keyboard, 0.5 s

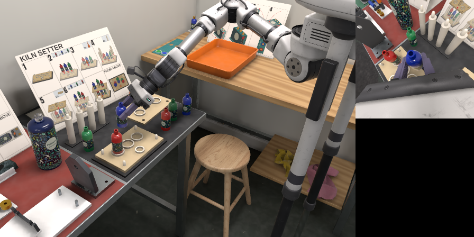R -179 646 965, -70 65 -31, -41 0 91, 34. Camera 1564, 1 57 82, 100 -3 0

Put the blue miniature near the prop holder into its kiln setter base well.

> d19 f26 s46 q7 x34
